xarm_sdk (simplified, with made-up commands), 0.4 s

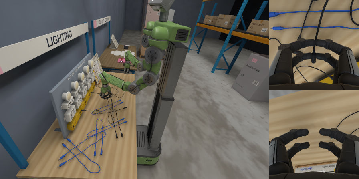R 271 -485 919, 0 0 -100, 18 98 0, 22, tips 18 -19 131, 18 19 131, -18 19 131, -18 -20 131. L 445 -8 859, -4 -8 -100, 81 58 -8, 0, tips 19 8 130, 18 -4 130, -18 -11 129, -18 11 129. Base. Camera 239 1014 1636, -5 -84 -54, -100 0 10
right.set_servo_cartesian([270.9, -485.1, 918.6, 179.8, 0.1, 169.7])
right.set_gripper_position(151)
right.move_thumb(18.4, -19.2, 130.8)
right.move_index(18.4, 19.3, 130.7)
right.move_middle(-18.4, 18.9, 130.9)
right.move_ring(-18.4, -19.6, 130.7)
left.set_servo_cartesian([445.2, -7.6, 858.8, -175.3, 2.4, 126.0])
left.set_gripper_position(0)
left.move_thumb(18.8, 7.6, 130.1)
left.move_index(18.4, -4.4, 130.3)
left.move_middle(-18.4, -11.3, 129.4)
left.move_ring(-18.4, 10.8, 129.3)
base.move(0.0, 0.0, 0.0)

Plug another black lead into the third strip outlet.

right.set_servo_cartesian([271.4, -485.2, 918.4, 179.8, 0.1, 169.7])
right.move_thumb(18.4, -19.5, 130.6)
right.move_index(18.4, 19.4, 130.7)
right.move_middle(-18.4, 19.5, 130.8)
right.move_ring(-18.4, -19.5, 130.9)
left.set_servo_cartesian([472.5, 32.1, 859.9, -177.6, 4.8, 155.1])
left.move_thumb(18.5, -6.6, 119.8)
left.move_index(18.4, 17.5, 113.3)
left.move_middle(-18.4, 9.6, 115.4)
left.move_ring(-18.4, -9.6, 115.8)
